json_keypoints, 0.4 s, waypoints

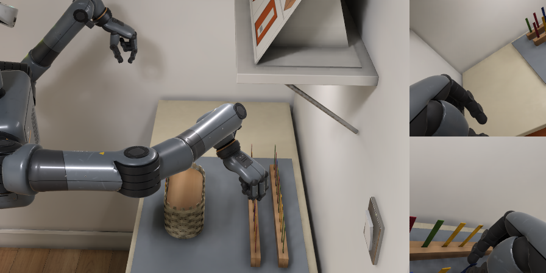R 678 -100 127, 9 -2 -100, 65 -76 7, 0, tips 17 37 123, 24 56 125, 6 43 75, -13 40 66. L 384 469 281, 0 0 -100, -100 0 0, 4, tips 17 -32 124, 25 -61 125, 6 -44 75, -13 -40 67. Base. Camera 332 -1339 1134, 14 83 -54, 99 -17 0
{"right": {"points": [667.4, -97.2, 246.6, 671.8, -92.0, 126.4, 684.8, -107.1, 127.9], "thumb": [17.2, 37.0, 123.3], "index": [24.3, 55.9, 124.6], "middle": [5.6, 43.4, 74.5], "ring": [-13.1, 39.8, 66.4]}, "left": {"points": [384.4, 469.4, 400.8, 372.2, 469.4, 280.8, 396.5, 469.4, 280.8], "thumb": [17.0, -31.7, 123.8], "index": [24.8, -61.5, 124.8], "middle": [5.6, -43.7, 75.1], "ring": [-13.1, -40.3, 66.6]}, "base": [0.0, 0.0, 0.000]}

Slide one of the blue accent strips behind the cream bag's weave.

{"right": {"points": [667.5, -97.1, 248.7, 671.8, -91.8, 128.5, 685.1, -107.1, 130.0], "thumb": [17.2, 39.3, 122.6], "index": [24.1, 52.2, 124.0], "middle": [5.6, 44.0, 75.2], "ring": [-13.1, 40.3, 67.2]}, "left": {"points": [384.2, 469.5, 400.8, 372.1, 469.4, 280.8, 396.4, 469.4, 280.8], "thumb": [17.1, -31.7, 124.0], "index": [25.2, -61.6, 124.9], "middle": [5.6, -43.8, 75.2], "ring": [-13.2, -40.3, 66.4]}}
